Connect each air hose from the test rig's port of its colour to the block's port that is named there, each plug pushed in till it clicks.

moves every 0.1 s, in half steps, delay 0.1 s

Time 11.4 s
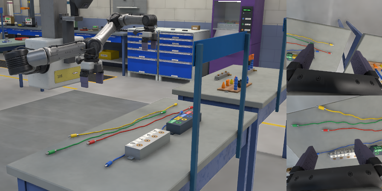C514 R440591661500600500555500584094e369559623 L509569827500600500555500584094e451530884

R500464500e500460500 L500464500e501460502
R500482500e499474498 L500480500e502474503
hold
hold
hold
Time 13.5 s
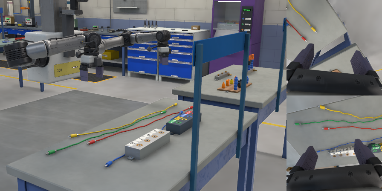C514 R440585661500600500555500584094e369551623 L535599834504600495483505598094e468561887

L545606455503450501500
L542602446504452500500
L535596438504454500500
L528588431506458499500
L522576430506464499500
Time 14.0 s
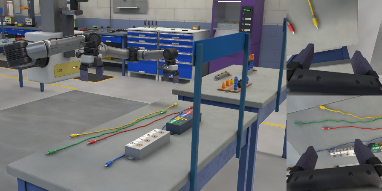C514 R440585660500600500555500584094e369551623 L546625821504600500442502582094e480587874

L518566430507470496500
L514554435507474496500
L509544443505478497500
L507532451504482495500
L505524462502486496500
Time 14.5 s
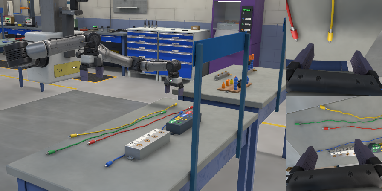C514 R440585660500600500555500584094e369551623 L550640804505600507424499565094e487602858

L503516475501492497500
L503506489502496499500
L501500497
hold
hold
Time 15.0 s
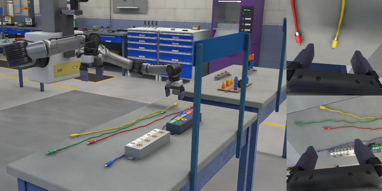C514 R440585661500600500555500584094e369551623 L550643800507599509420500560094e489605852

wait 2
R498508501500512500460 L500500500500500500460
R494516501500524500460 L500502500500500500460
R488528500498532501460 L500502500500500500460
R487534498498536501460 L500502500
R486538500498538501460 L500502500
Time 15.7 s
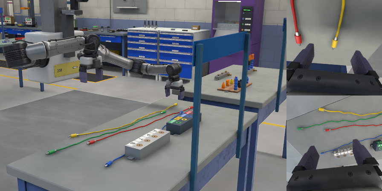C514 R439588661500600499566501575082e368552623 L550643800507599509420500560094e489605852

R487538501499538498460
R485538502499538498463 L498504501
R484538501498538501500
R486538500498538501500 L501502502500502500460
R486536500499538498500e490506499 L503502501500502500460
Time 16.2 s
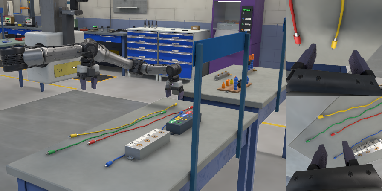C514 R435598661499600498588501548037e365556622 L550644800507599509420500560079e489605853

R486536500500540500500 L500502500500500500460
R484536501498540501500 L499502498500500500466
R484538501498538501500 L500502500
R485538502499538498500 L501502502
R487538501499538498500
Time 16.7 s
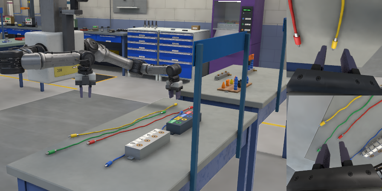C514 R432607661498600497598502518027e362560621 L550644800507599509421500561038e489605853

R484538501498538501500 L498504501
R484536501498538501500
R484536501498538501500 L500502500
R486538500500538500500 L500502500
R486538500499538498500
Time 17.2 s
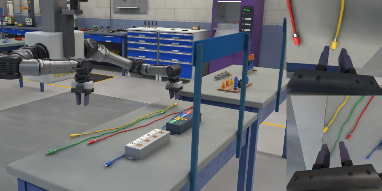C514 R427617661497600497598502480027e359564620 L550645800507599509421500561027e489606853

R485538502497538499500 L500504500
R485536502498538501500
R485536502498538501500e492512498
R484538501500538500500e494512501 L500502500
R486538500499534498500
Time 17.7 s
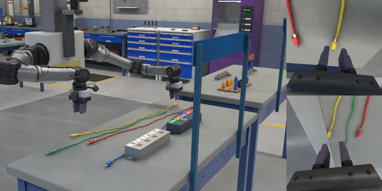C514 R423627661496600496585502448027e357569620 L550646800507599509421500561027e489606853

R487536501500530500500 L500504500
R493528507500520500500e488560503
R496520505500514500500e480600510
R493516500498510501500e475612516 L499500503
R493514497497510499500e478600521 L499500503
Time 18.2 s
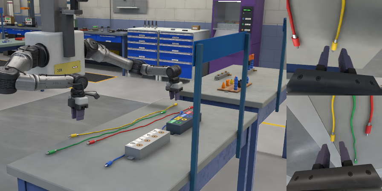C514 R421635662496600497571501429027e354581621 L550646800507599509421500561027e488606853

R494516499499510498500e481594526
R493524500500514500500e479602534 L502502499498502501500
R490534499498518501500e478608544
R491536501498518501500e482596547
R491532501500516500500e485574540 L498502501
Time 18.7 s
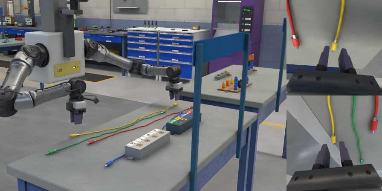C514 R419641662495600497562501421027e348608629 L550646800506599509421500562027e488606853

R494524499500512500500e488550531
R496516498498508501500e495534522
R500508500498504501500e498518513
hold
hold
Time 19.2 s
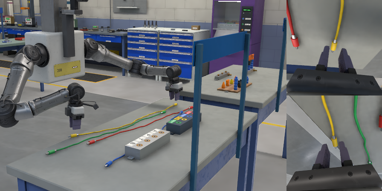C514 R417647662494600497554501416027e346620636 L550647800506599509421500562027e488606853

hold
R500518500498502504500 L498520497
R500536500494504509500 L497538495
R500544500 L497546495
R500540500 L499540498
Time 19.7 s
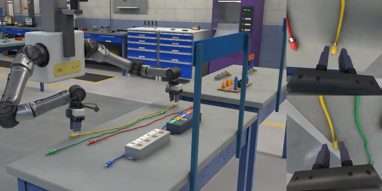C514 R418650662491600495552500415027e346622637 L550651800506599509421500562027e488608852

R500532500 L500530500
R500520500 L500520500
R500510500 L502510499
hold
L500502500
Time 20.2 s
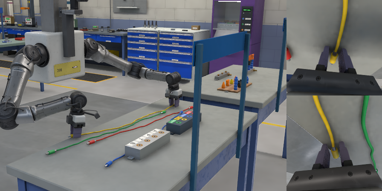C514 R418657662490599494552500415027e345624639 L550657799506599509421500562027e487610851

R500500500500500500474 L500502500501500497473
hold
hold
hold
hold
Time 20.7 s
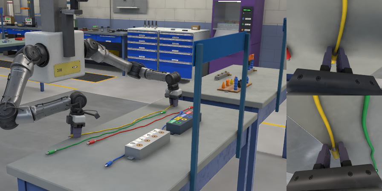C514 R418657662491599494552500415020e345624639 L549657800507599509421500562015e487610852

L502502499500500500500
L500502500
hold
hold
R506486499500502493500 L497488492493496500500
R515470498502506485500e497504502 L497472483484490501500e500490512
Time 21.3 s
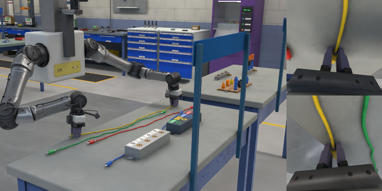C514 R418657662491599494552500415014e345624639 L550657799507599508421500562014e487610851

R536458497502510477500e506514510 L494460464474484500500
R554458497505512474500e521524518 L492456446469482500500
R570460494504512469500e530526521 L490458431467480500500
R575466491504512469500e534526521 L488464425467480500500
R576470493504512469500e537524522 L487472423468480501500
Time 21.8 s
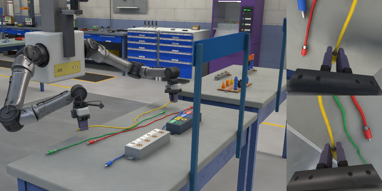C514 R430647660513599497543492410014e349628641 L548647787508599485413514547014e487610852

R577474492504512469500e537522522 L488476420468480501500
R579476491503512467500e535522523 L491476421467480500500
R579480491503512467500e535520525 L491478421467480500500
R580480493503512467500e537526533 L493480420467480500500
R580482493504512469500e544538548 L493482420467480500500
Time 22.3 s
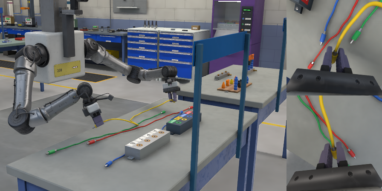C514 R450641658540592498530485406014e359634647 L545641766513590459406525525014e486616846

R579484491506512468500e550546565 L495484420467480500500
R579486491504512469500e554548575 L496482422467480500500
R579486491503514467500e557542580 L497482419467480500500
R579486491503514467500e559536583 L497486419467478500500
R578486489503512467500e561528587 L500486420467478500500
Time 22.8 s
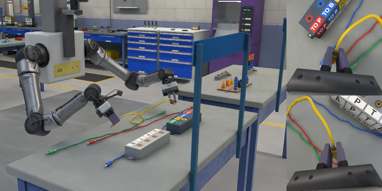C514 R471636656563577496514484402014e372644664 L544636745523575438404528499014e484625836

R578486489504512469500e564520587 L501486422468480498500
R580488488504512469500e565512589 L504486422468480498500
R580488488503514467500e563502583 L505488421467480500500
R580490488503514467500e554496563 L507488420467480500500
R577492487504512469500 L508490422467480500500
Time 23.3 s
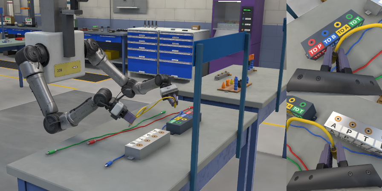C514 R492633653582557491499486401014e389648685 L545633725536554424407525474014e479634821

R578492485504512469500 L512490422467478500500
R578492485503514467500 L516492424467478500500e454532399
R578494485503514467500 L522494425468480498500e443530382
R573500485504512469500 L524502429468480498500e448516386
R565502483504512469500 L529504440467478500500e457504404
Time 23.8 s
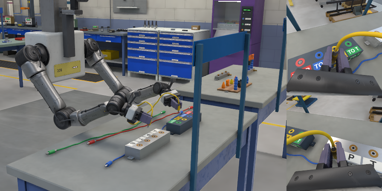C514 R512631649593533483485492401014e400644693 L549631705550531419414514452014e469642797

R555504487504512469500 L530506453469478500500e464498419
R539508490503512475500 L526508470474482500500e475496440
R524508492502510480500 L517510482480486498500
R511504495502504487500 L509506492488492500500
hold
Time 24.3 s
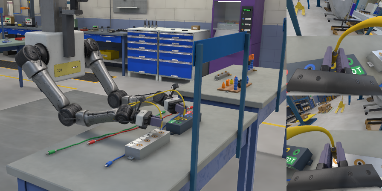C514 R523633646596512475475500403014e406640694 L555633695563511423422501437014e461641779

R502500499500500500500
hold
hold
hold
hold
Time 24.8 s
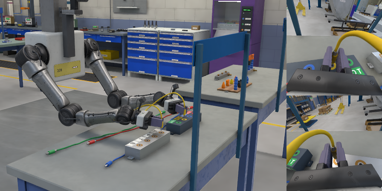C514 R523633646596511475475500403014e406639693 L555633695563511423423500437014e461641778

hold
hold
hold
hold
hold
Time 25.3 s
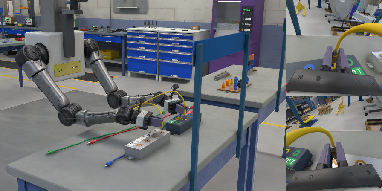C514 R523633646596511475475500403014e406639693 L555633695563511423423500437014e461641778

hold
hold
hold
hold
R499506498499500498500 L501508497
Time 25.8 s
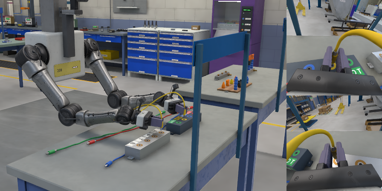C514 R523633646596511475475500403014e406639693 L555633695563511423423500437014e461641778

R501514497 L501516497
R501522497 L499522498
R499520498 L500522500
R500514500 L500514500
hold
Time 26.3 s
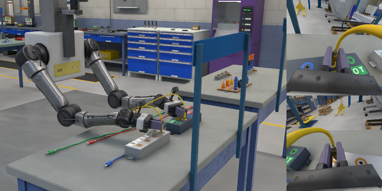C514 R523636645596510475475500403014e405640692 L555636694563511423422500437014e461641779

hold
R498510501 L498510501
R496520500 L499522503
R494534501502500503500 L498534504504500502500
R493542500 L497544507
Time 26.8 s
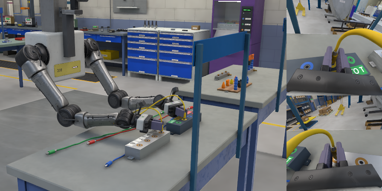C514 R523637646596509475475500403014e405640691 L555637694563510423422500437014e461642780

R491544501501500506500 L495546508
R491546501 L495546508
L495546508
hold
hold
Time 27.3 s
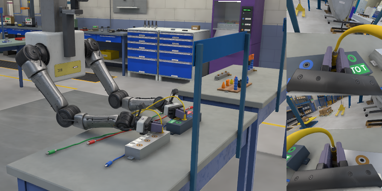C514 R523639645596508475475501403014e403640691 L555639694563509423422500437014e461642782

hold
R496516500500500507500 L498518504
R497502499500500504500 L500502500507500503500
R499498498 L500498500503498501500
hold
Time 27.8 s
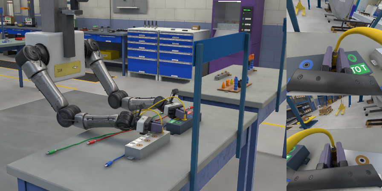C514 R523639645596510475475500403014e404640691 L555639694563511423422500437014e461642780

hold
hold
hold
R499496498500500500512 L501498502500500500512
hold
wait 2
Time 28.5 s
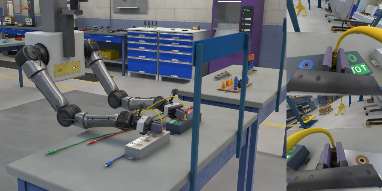C514 R524639645596510475475501403014e405640691 L555639694563511423423500437015e461642780

hold
R498502501
R493502504499500503500 L497502502
R479500508497498507500e483516506 L492500510
R457498510496494512500e465526505 L482498521504502500500e488516519
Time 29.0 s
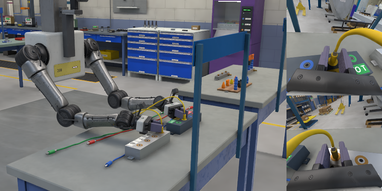C514 R523639645596511475475500403026e404640691 L555639694563511423423500437026e461642780

R435498510494488520500 L473498529512508500500
R423498508491484527500 L469496533520512502500
R419498503490484530500 L470496535527516502500
R420498496490484530500 L470494535531520500500
R419500491492484529500 L471496537531520500500
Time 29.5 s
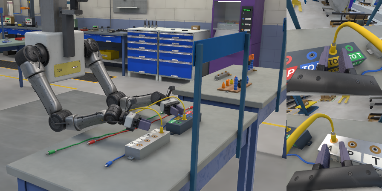C514 R507638648595527483486490402026e393647690 L548638702557521421418507443026e459646787

R420502489492484529500 L471496537532520502500
R419504484491484531500e445502442 L470496540533520500500
R420502481490482530500 L470496540533520500500
R419502480492482529500 L473496540532520502500
R418504478493484530500 L475496539532522502500e536482546
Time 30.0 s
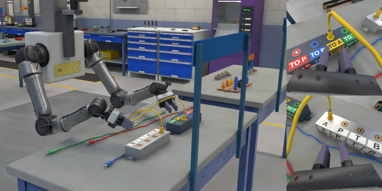C514 R486638644586550493503481402026e378650678 L541637712543545422410521463026e464646799

R420506477491484531500 L477494543533522500500e539478547
R421504476490482530500 L478494544533520500500
R420504474492482529500 L478494544532520502500
R418504471492484529500 L478498544532520502500
R418506471493484530500 L480498548533520500500
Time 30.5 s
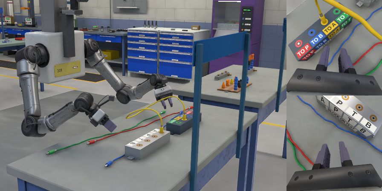C514 R464639639571571500523476406026e366646665 L534636723529567431405528487026e472641810

R421506471491484531500 L483498548533520500500
R422506469490484530500 L486500549532520502500
R420506470492484529500e449468456 L486502549533520503500
R420506470492484529500 L487502551534520502500
R419506468492484529500 L487504551533520500500
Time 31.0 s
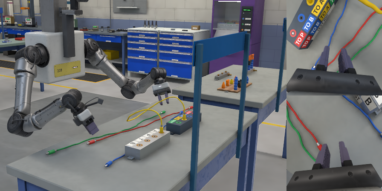C514 R443641631549587502542478412026e353640654 L530635736517585450405527513026e479634818

R421506467491484531500 L490506551532520502500
R421506467491484531500e440446453 L492510552532520502500
R421506467492484529500e429426443 L497514552533520500500e521468530
R418506464492486529500e429422447 L498518546533520500500e526460534
R421508464492486529500e439426455 L500524545532520502500e527458532
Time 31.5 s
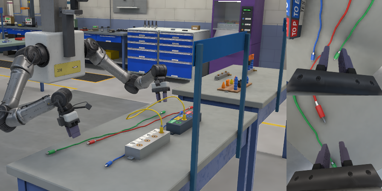C514 R423642623525597500560485421026e338627642 L527637749510596474409519537026e485627825

R428510467492484529500e452432464 L505528539532520502500e526458524
R437510466490484530500e468448475 L507530526533520500500e526460507
R449508471492486529500 L506528513531518500500e525462494
R469510477493488523500 L506522506524514501500e522466491
R485510488495492515500e503482489 L505512504517510501500e518474491
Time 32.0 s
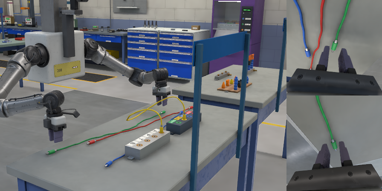C514 R405645614499600494572496431026e326612634 L528645758507600502417505556026e491616829

R495506496 Le510486494
L499502498
R500500500500500500500 L499502498500500500500
hold
R501510502 L500508500
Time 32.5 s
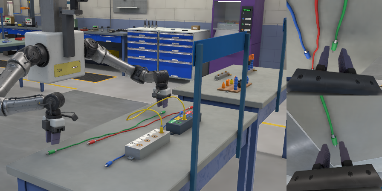C514 R402646612493599491575500434026e327610633 L529646758507599509420500560026e494613828

R501528502500498500500 L496526498
R501544502 L493542497
R499548503 L496546498
R501540502 L500540500
R500528500 L501528502
